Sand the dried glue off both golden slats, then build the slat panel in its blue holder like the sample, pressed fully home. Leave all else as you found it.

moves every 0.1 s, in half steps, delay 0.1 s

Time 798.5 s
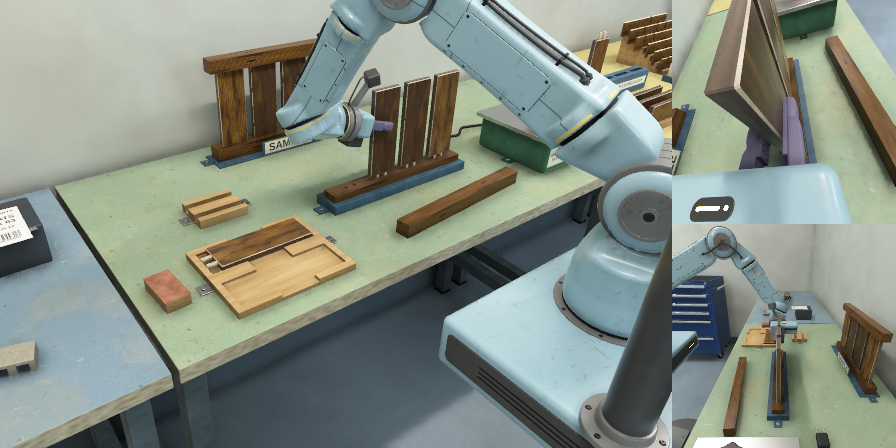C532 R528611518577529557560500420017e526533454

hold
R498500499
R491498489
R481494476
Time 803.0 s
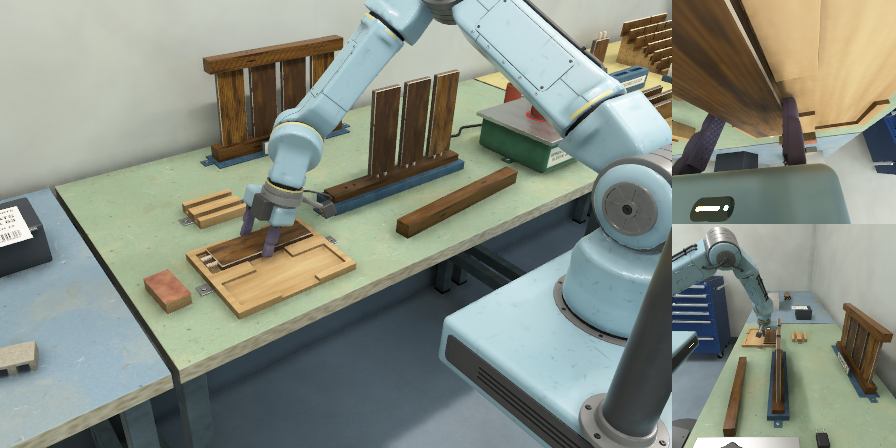C532 R472645455473594480559500419065e542538476

R500500500502500501460
R500500500502500501460
R500500500500500500460
R500500500500500500490
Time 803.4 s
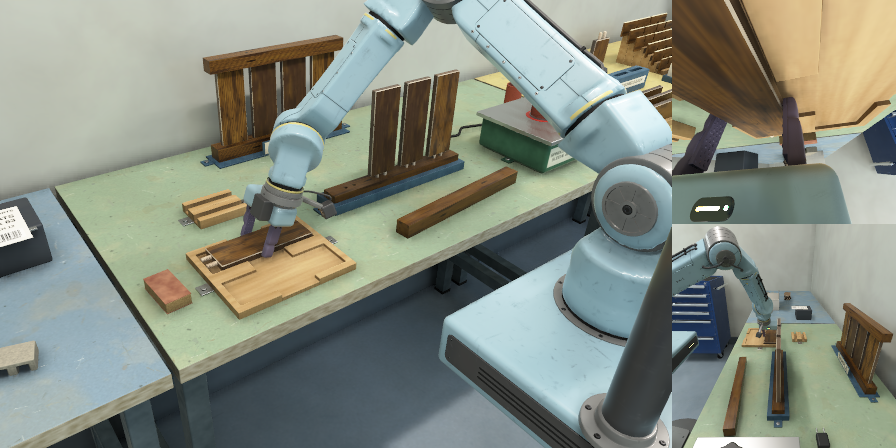C532 R472645455472594480559501419063e542537476

R500500500500500500490
R500500500500500500490
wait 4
R500486500e510498506
R500472500500498500500e515488505
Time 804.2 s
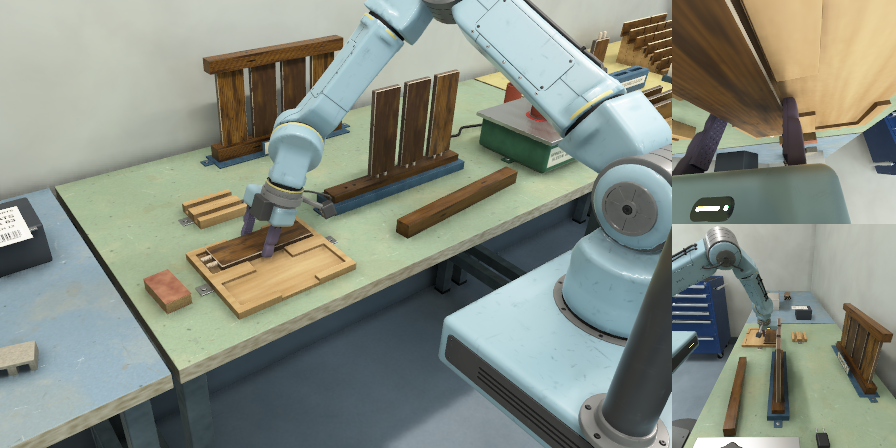C532 R472644455472594480559500419062e543537476

R503470503509488505500e512476492
R503472505518476507500e509466481
R508468509521472510500e511460478
R514458515524472512500e518452476
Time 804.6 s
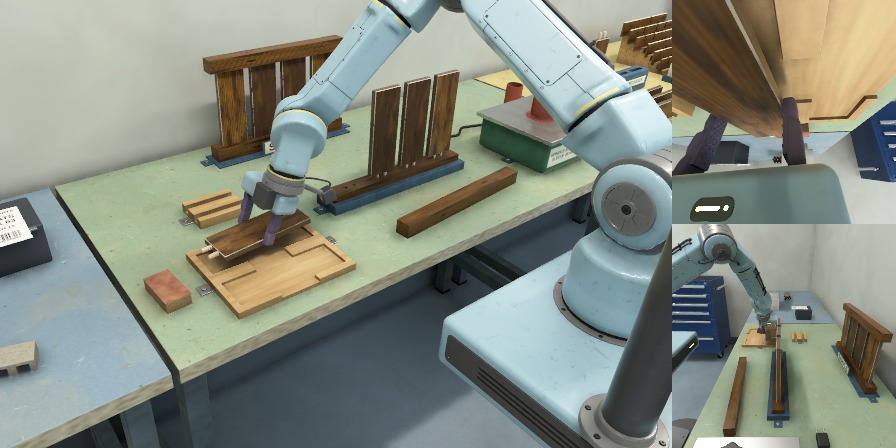C532 R473638456471594485568510427062e545533474

R520452520524474512500
R524446524524474512500
R529442528525476514500
R532438533525476514500
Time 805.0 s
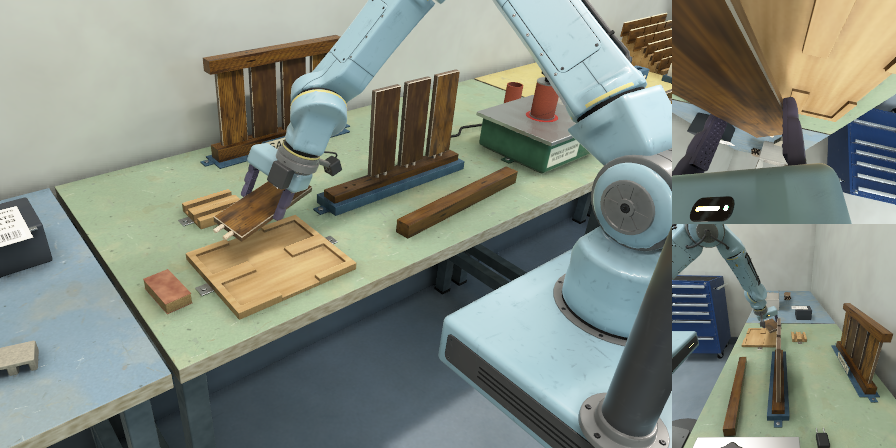C532 R479625461462592497580531448062e553518467

R537438537525476514500
R540440545527478515500
R543440548527478515500
R543446548525478514500
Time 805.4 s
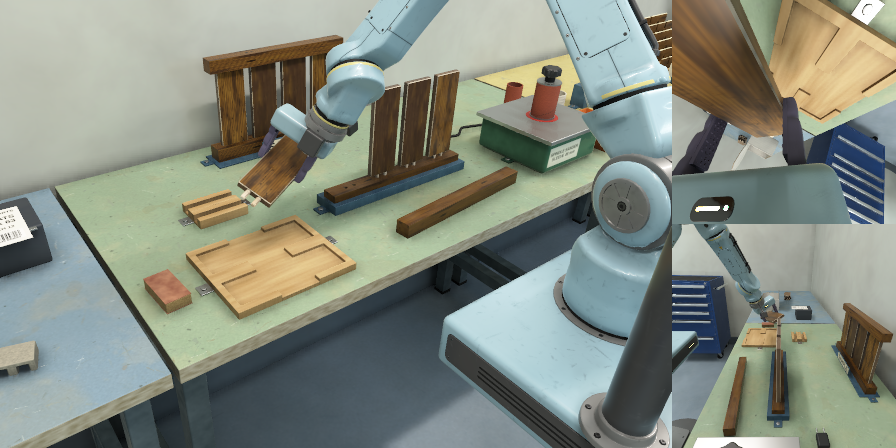C532 R486613469453588506583547468062e562508462

R545454555525478514500
R544462556526478512500
R542470558529478509500
R539478555529478506500e500482463
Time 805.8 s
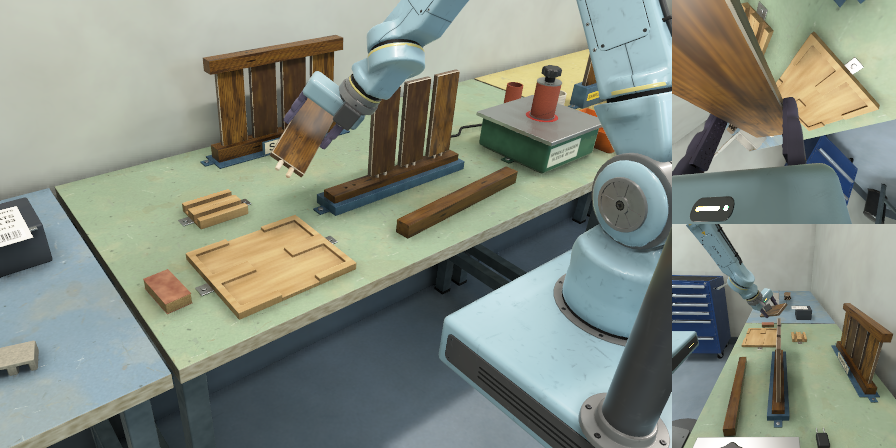C532 R497603483442580515581559497062e571498450

R537486555530480505500e499492480
R535496557533484502500e488498487
R531504550535486499500
R526508546537486497500
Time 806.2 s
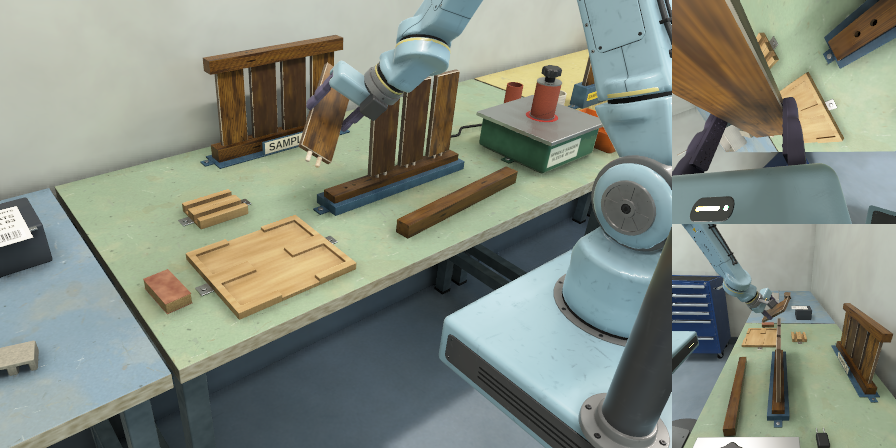C532 R505602494438574526578558522062e569497446

R523512541535488496500
R520514535535490493500
R515514532536492495500
R513514527538494493500
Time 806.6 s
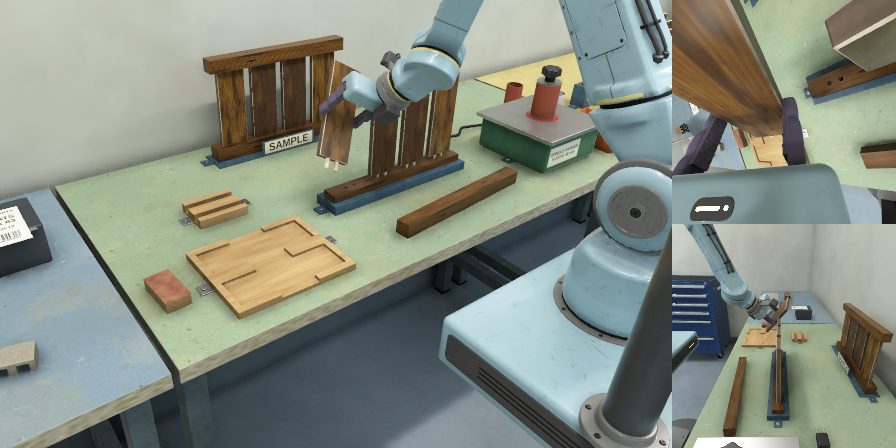C532 R509604502438568539578547541062e563499445

R513514525536496492500
R512512523538498493500
R509512521538500493500
R508510515538500493500
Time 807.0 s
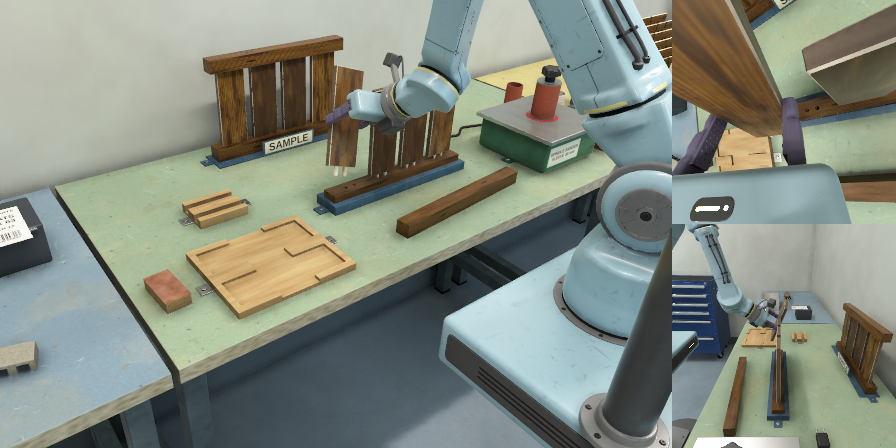C532 R512607507440558555579529554062e552503444

R505508512536500495500
R506506511536502495500
R505504510536502495500
R505500507535502496500
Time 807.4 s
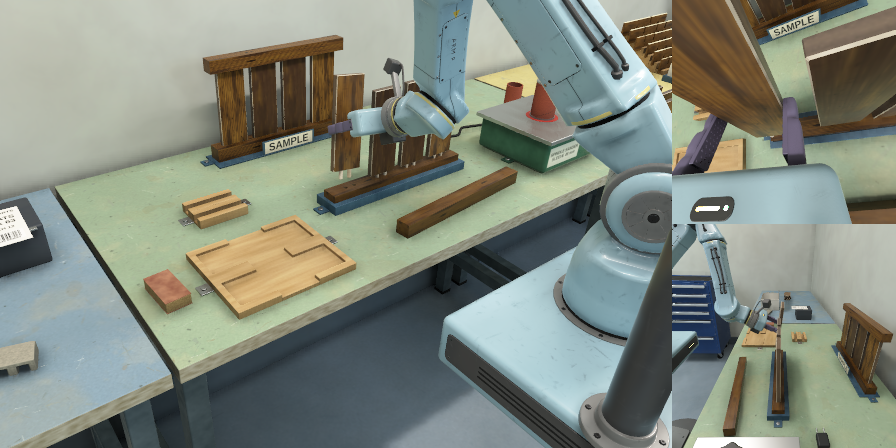C532 R513608510443543570580509560062e540510442

R502500504521502497500
hold
R500500500502500501500
hold
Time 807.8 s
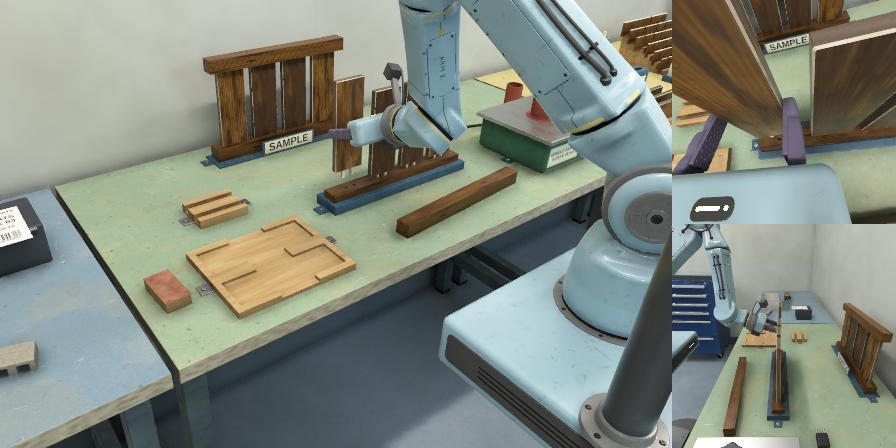C532 R513609511444534576580500559062e533516441

hold
R507514501499500502500
R513526503
R509526502
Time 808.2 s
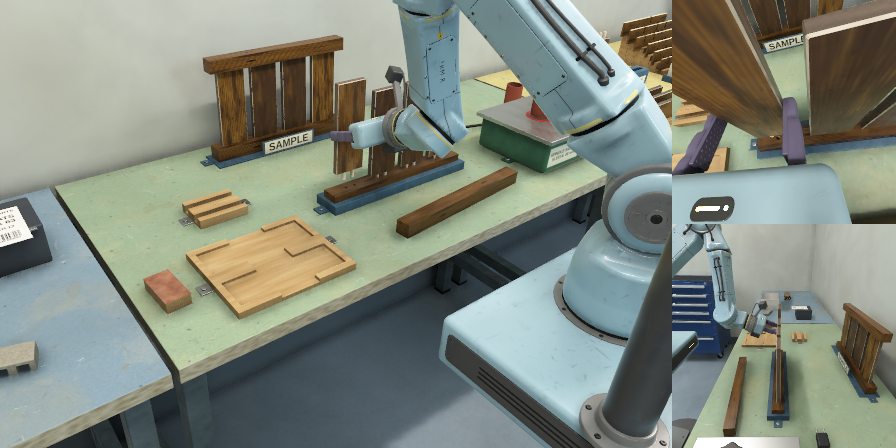C532 R514611511444534576580500559062e533517442

R504518501
R502512501
R500514500
R498518499
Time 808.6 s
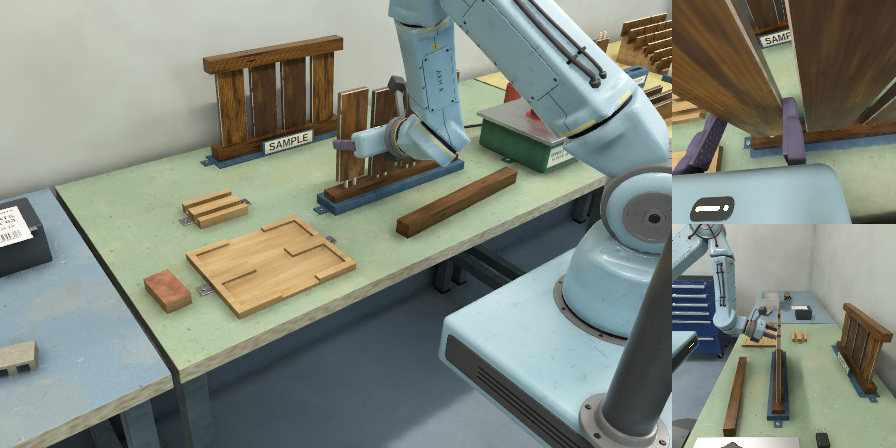C532 R515615511444534575580500559062e531521445

R500520500
R500516500
hold
hold
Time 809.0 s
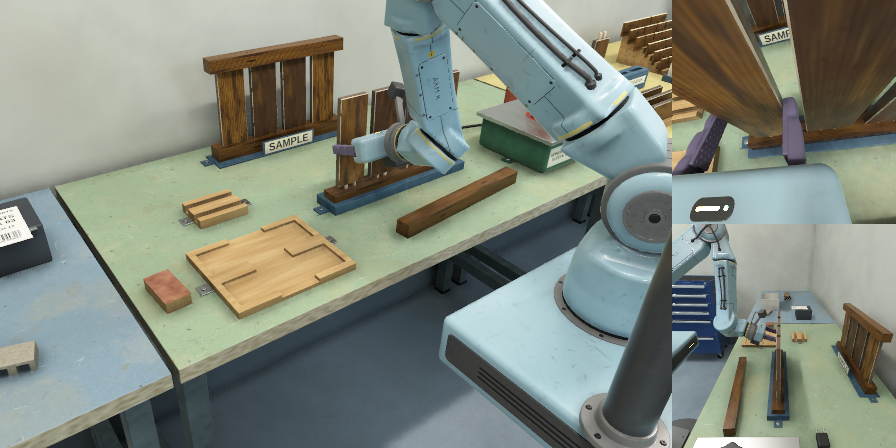C532 R515617511444533576580501560062e529524447

hold
R500504500
R500500500498500499510
hold
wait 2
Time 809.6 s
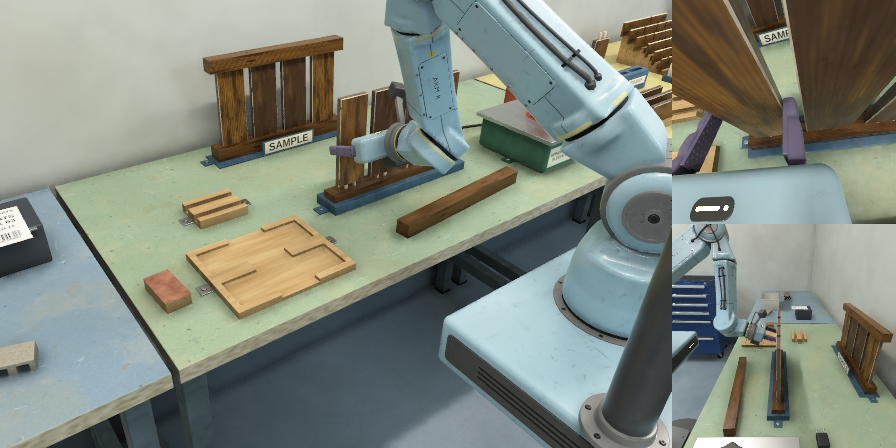C532 R515617511444534576580501559072e529523447

R500498497
R512496486e510490501
R521492476496500499492e517480499
R524486478484500497500
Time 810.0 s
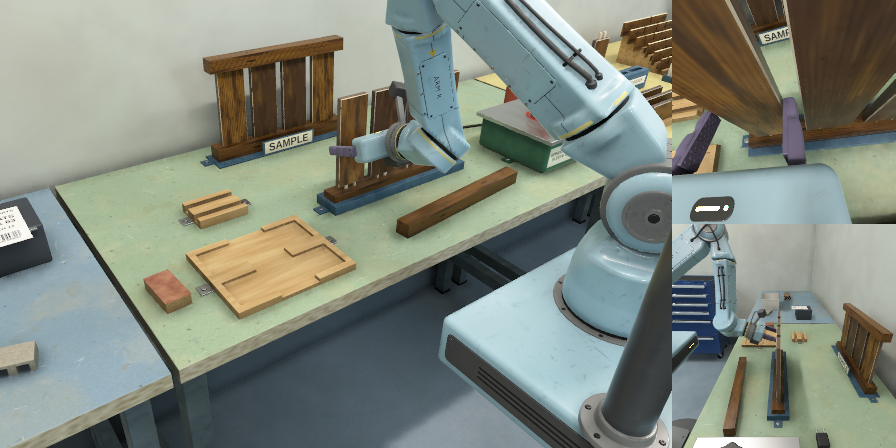C532 R517616509444534575580501559072e531521447

R522480487471500494485
R526472491466506494500
R530462489464510495492
R530456489466514500500
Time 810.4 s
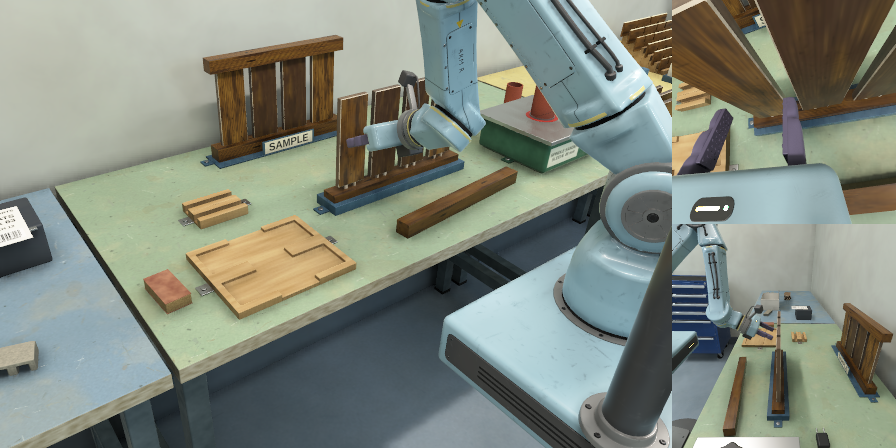C532 R521612507447549569582509557057e540511443

R533452492467520501490
R531454492469522499500
R528454492470524501491
R525456493472526502500
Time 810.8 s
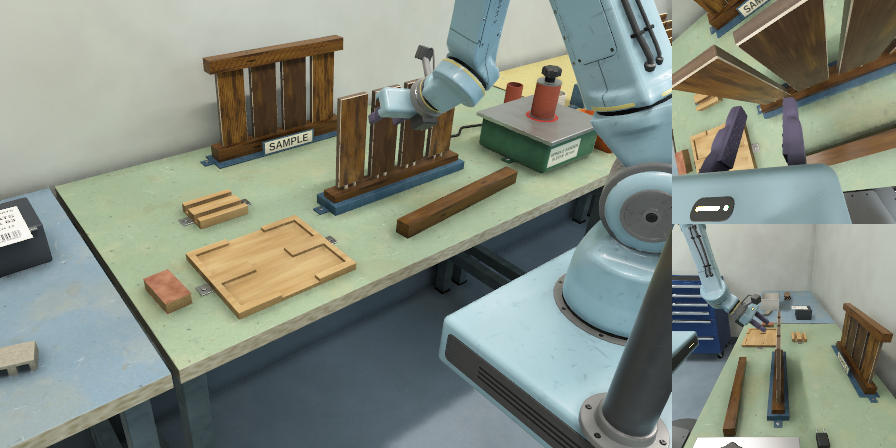C532 R528602505455565561588521542041e558497435

R519460493473528501491
R514464496474528499500
R510464498476528500491
R504468498476530500500
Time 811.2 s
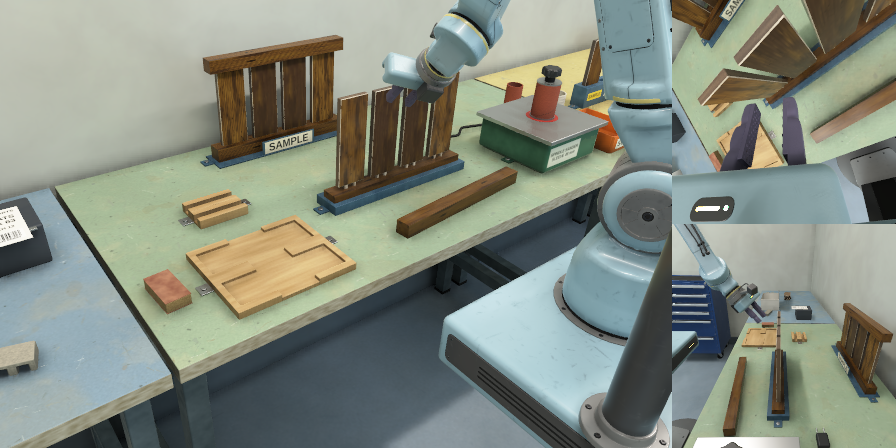C532 R533593503467577555594528518025e572490429

R498474499477530499491
R493478499476530498500
R489480501476530498494
R483484501477530496500
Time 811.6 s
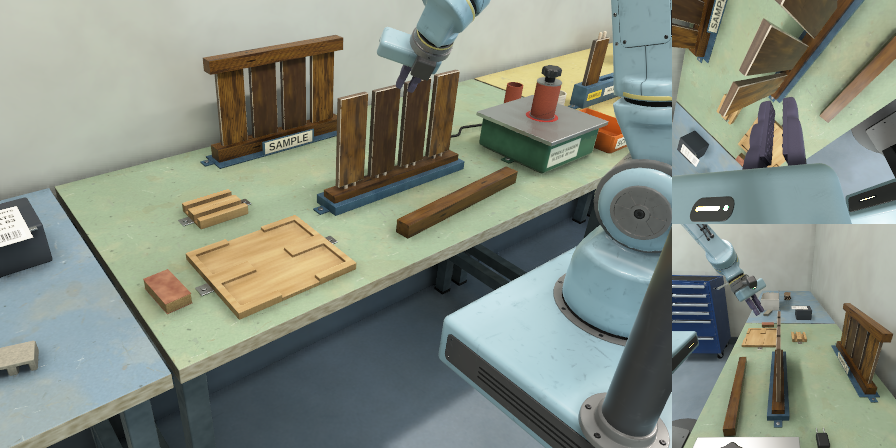C532 R533586503479586546595529491010e578488428

R477488502477530496495
R470494504477530496500
R466498505478528494500
R461502506478528494500
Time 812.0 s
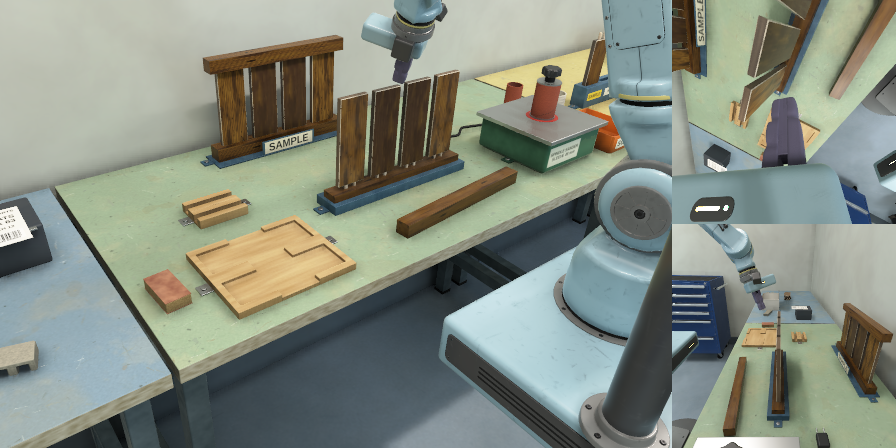C532 R527583504492594532590521462000e571491433

R458506506476528495500
R452512509474526496500
R447516510473526498500
R448520511472524499500
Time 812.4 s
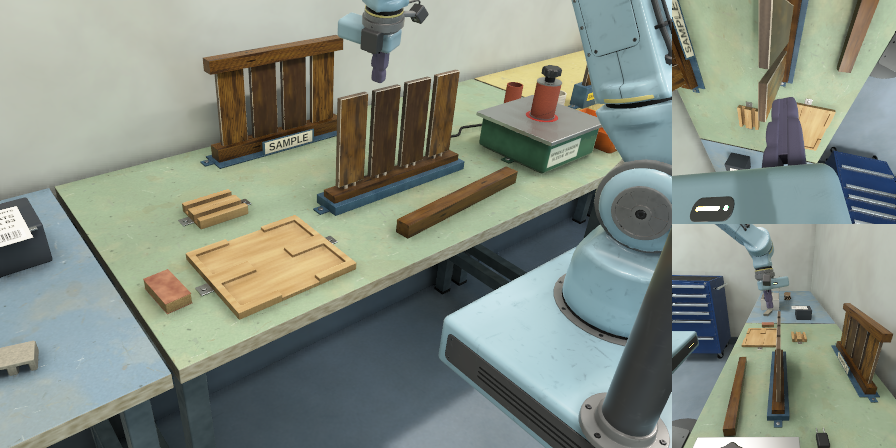C532 R517585505500599515580509441000e560498442

R454522510473520503500e458542546
R472516508483512504500
hold
hold
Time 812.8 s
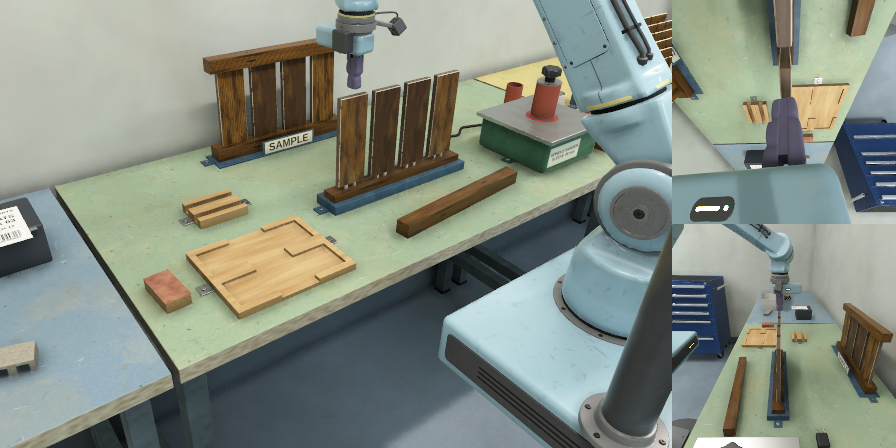C532 R509589507500600499572500431000e554504448

hold
R501508498
R504516495
R503522497
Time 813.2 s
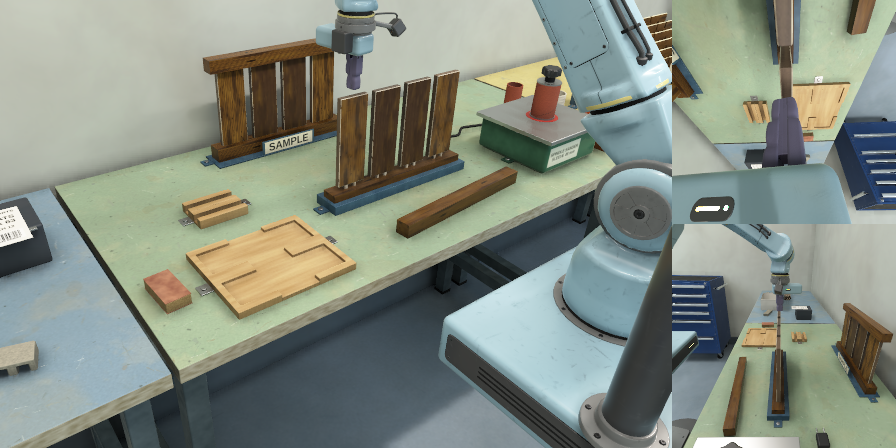C532 R509590507500600500572500431000e554504448

R501524498
R500524500
R500532500
R500540500
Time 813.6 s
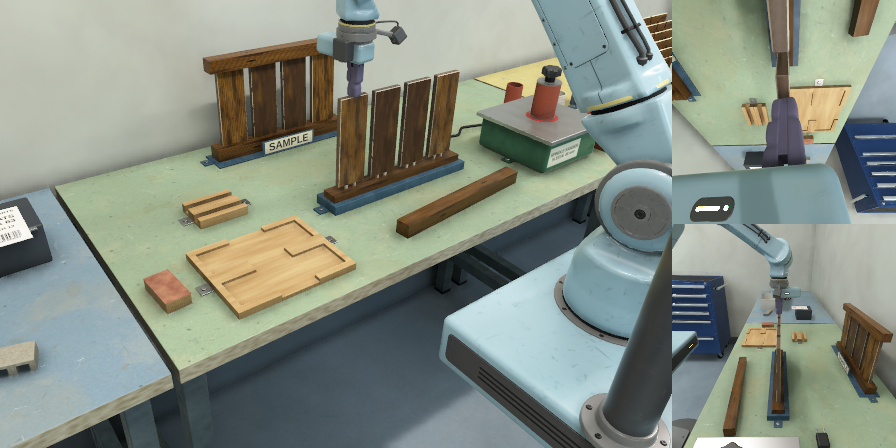C532 R510593507499600500572501431000e554505449

R500540500
R500538500
hold
hold
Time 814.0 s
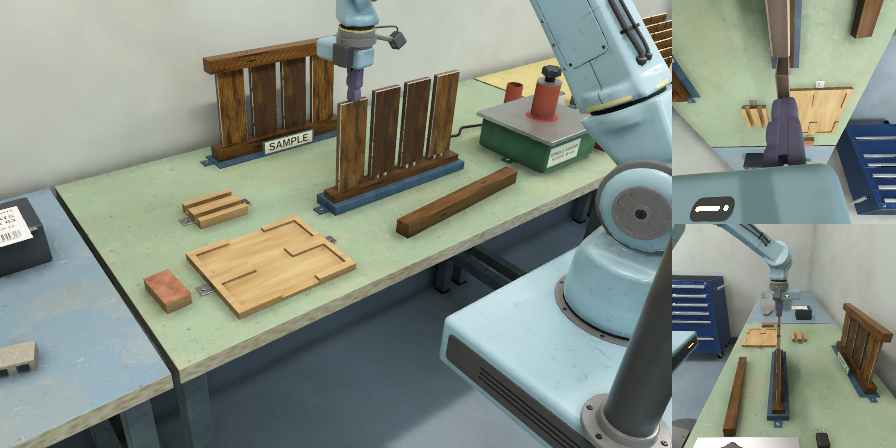C532 R510594507499600501573501431000e553505449

R500510500
R505486504
R531474522
R560472544
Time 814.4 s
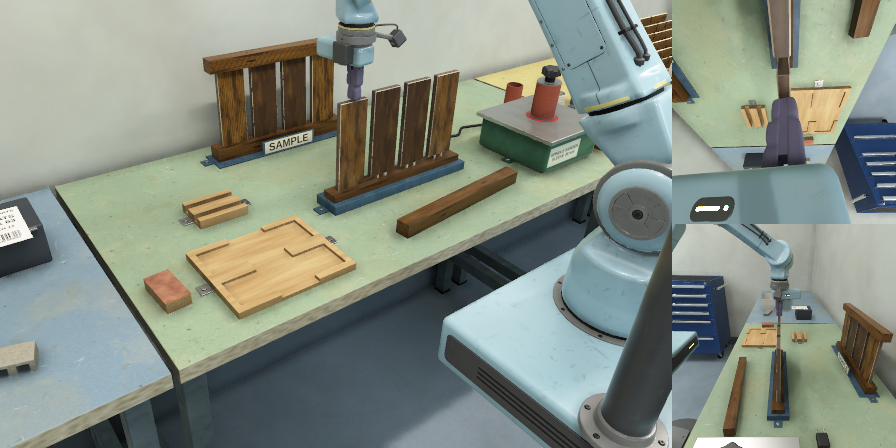C532 R512592508500600500573500431000e556504449

R573490556
R567504550
R542514531
R513524509
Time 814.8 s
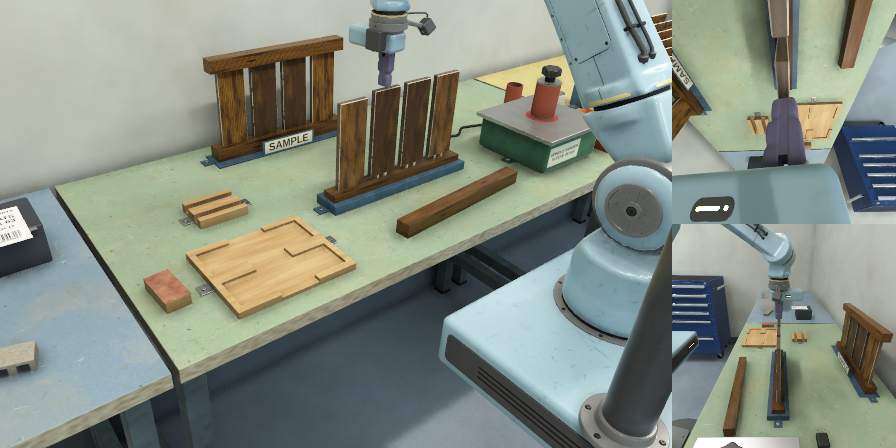C532 R526591519499600500572500431000e562504455

R498528499
R498530499e486510504
R498538499
R498540499
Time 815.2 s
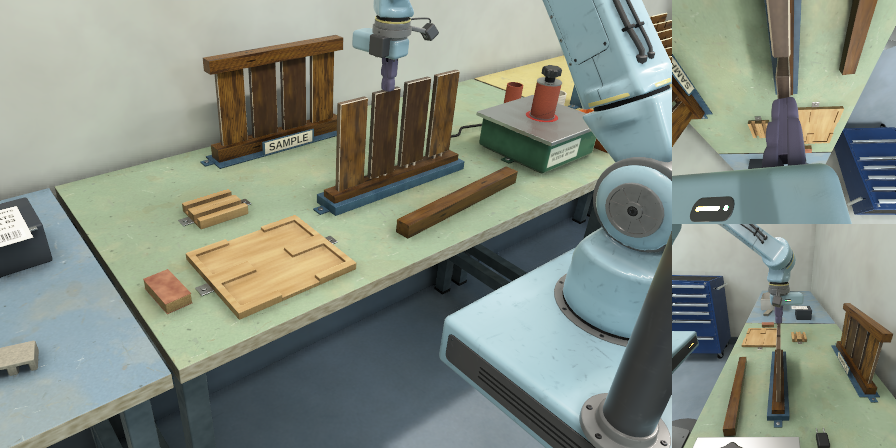C532 R526594519499600501573501431000e561504455

R498538499
hold
hold
R498510499
R503486503
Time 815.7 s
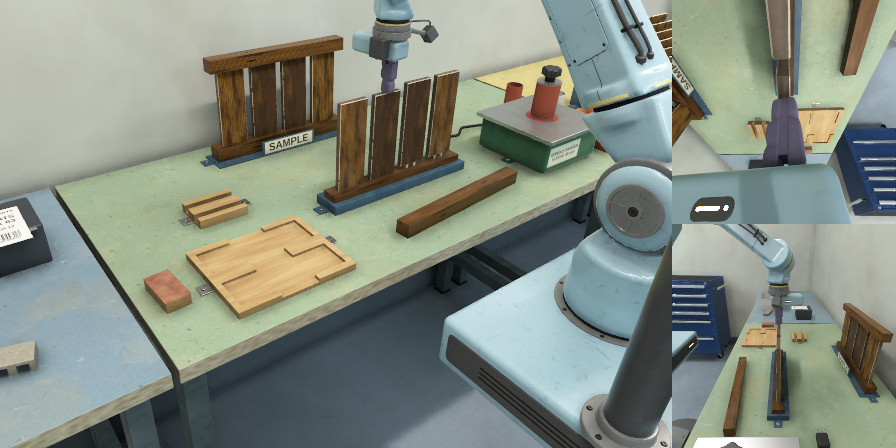C532 R526594519500600501573501431000e560505455

R529474522
R558474543
R572490554
R567504550
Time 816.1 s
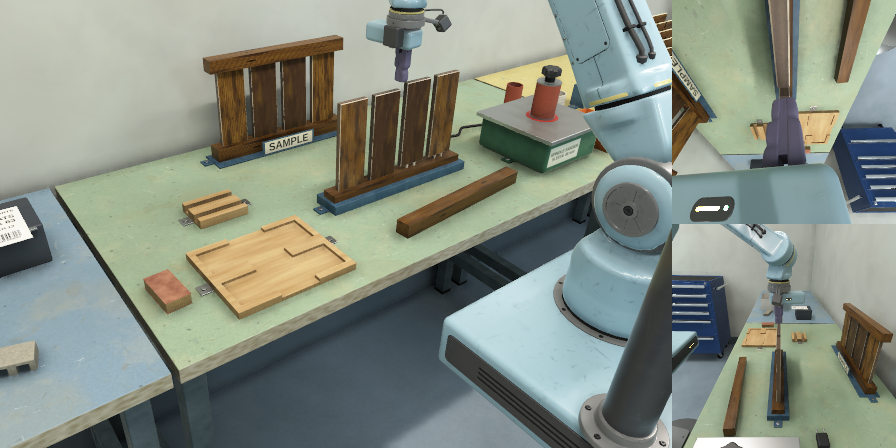C532 R534590525500600500572500431000e564504457

R542514531
R513522509
R498526499
R500532497
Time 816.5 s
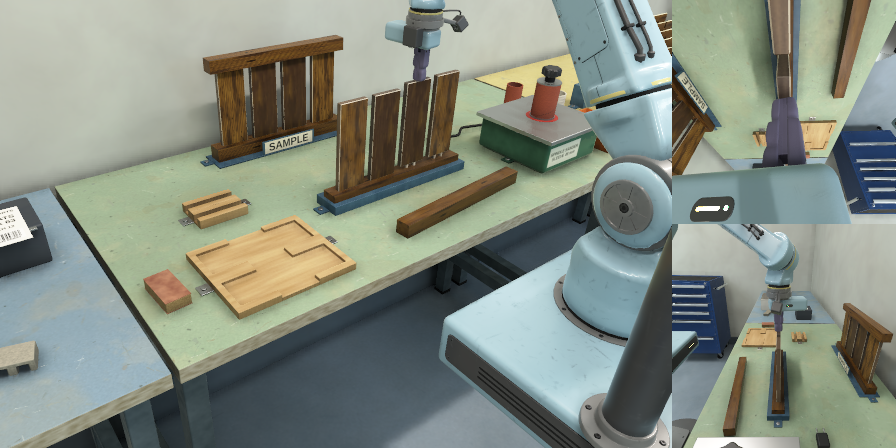C532 R542592531500600500573501431000e568506461

R498540499
R498542496
R498540496
hold
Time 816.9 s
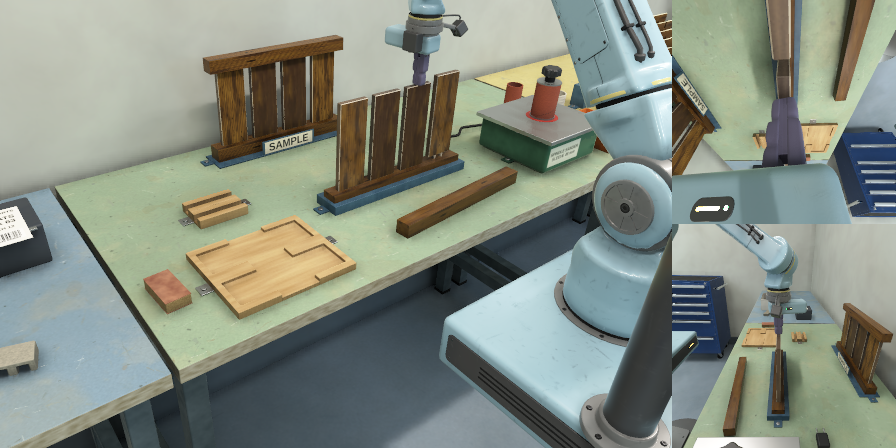C532 R542594531499600501573501431000e567506462

hold
R498510499
R503488503
R530476521e510498504
R558472543
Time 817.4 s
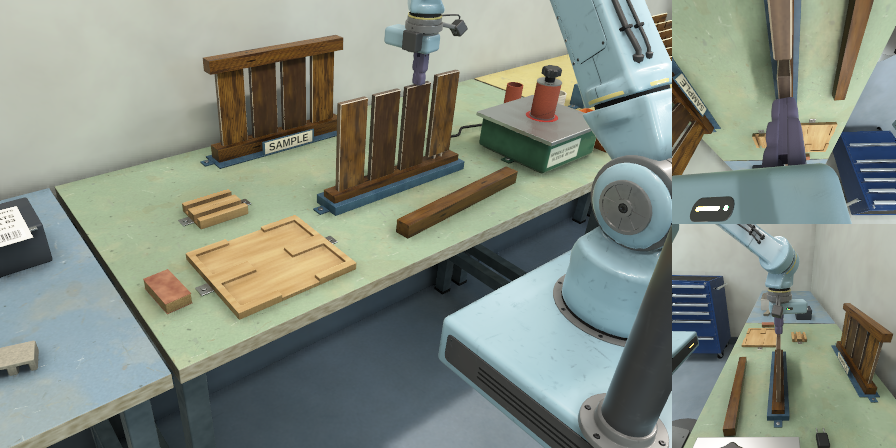C532 R543593531500600500573500431000e569506462

R572490554
R569504552
R540514530
R513524509
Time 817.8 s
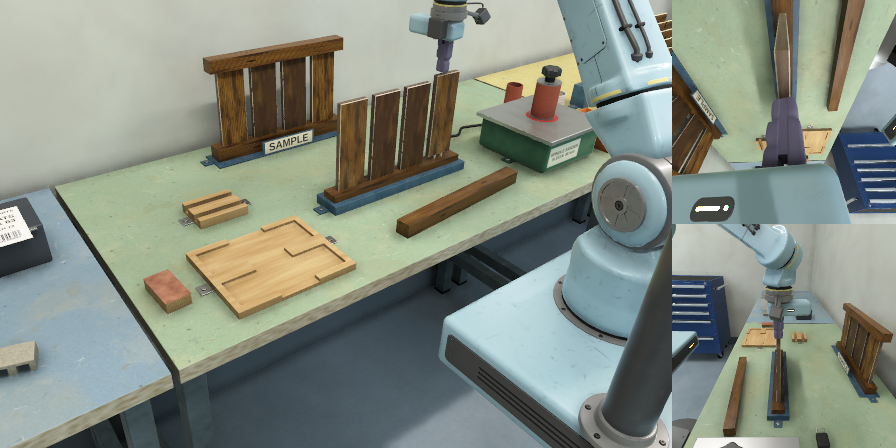C532 R556591541500600500573500431000e573508468

R498526499
R498532499
R498540499
R500542497
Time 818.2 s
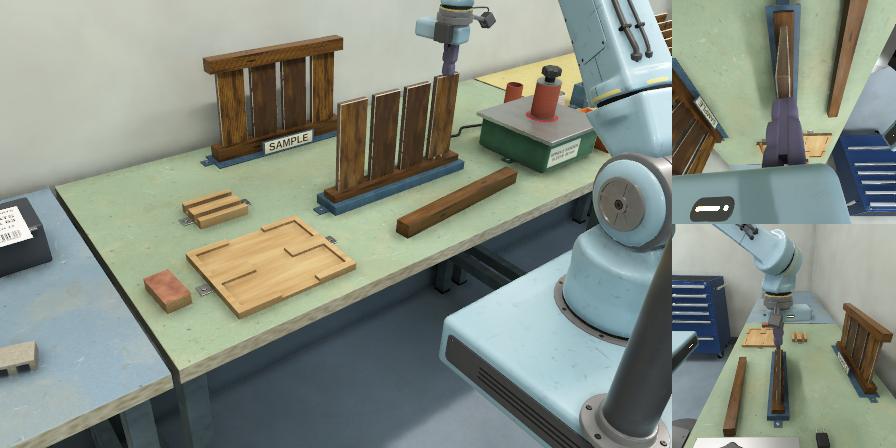C532 R558593542500600500573501431000e574509469

R500540497
hold
hold
R498516499
R498498499
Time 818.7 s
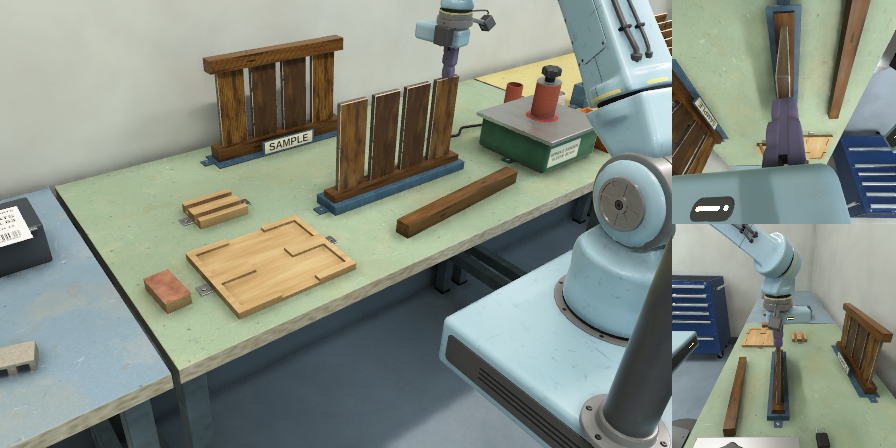C532 R558594542499600501573501431000e574509469

R498476499
R501456493502502501510
R507464461503504508500
R515482428501508514519
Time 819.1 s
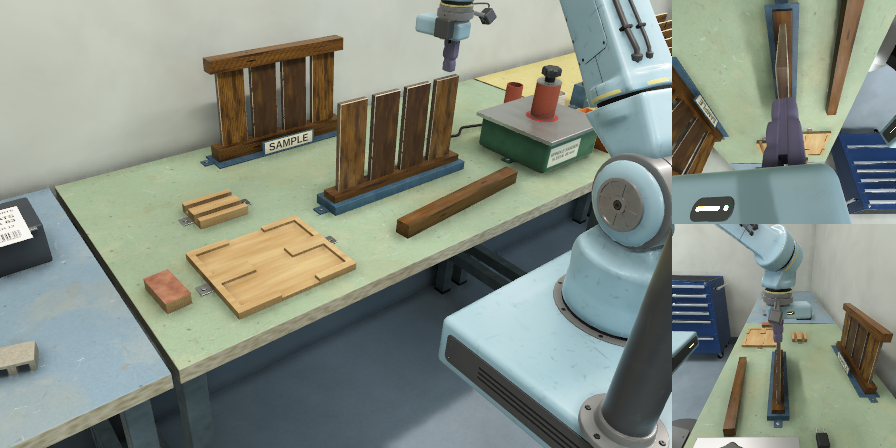C532 R558589541499600501572501431003e576505465

R519512411495512512500e522456445
R519540408489512506510e510472458
R518562415486510501500
R521572423486510498513
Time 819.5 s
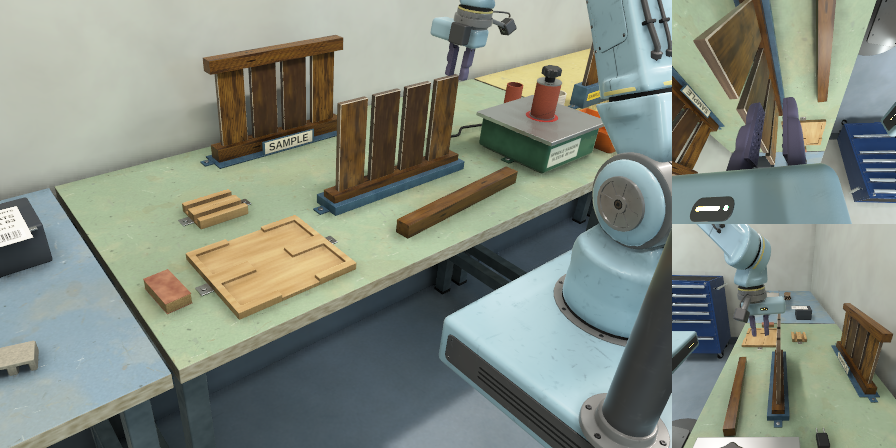C532 R562593521491600496566503425029e580498455

R521578433490508496500
R520586438493506496513
R520588443495504496500
R520588449498502496500
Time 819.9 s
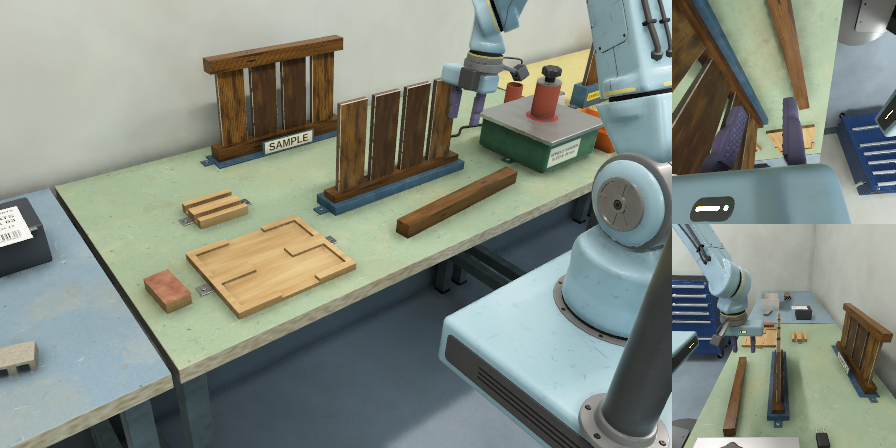C532 R566609508493599490562496421045e579499457

R520586456502498494500
R519582463507496495500
R514570475512492495500
R512552486518490494500
